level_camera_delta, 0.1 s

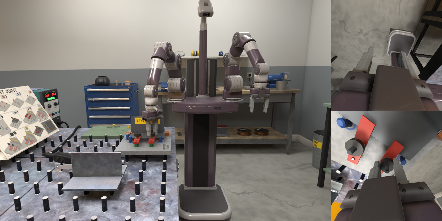R -79 354 1166, 0 100 -1, 73 1 68, 35. L 512 250 1225, 0 100 1, -100 0 6, 65. Base. Camera 481, 0 19 98, 100 2 0

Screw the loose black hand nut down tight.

R500500501500564500487 L500500500 B500500500
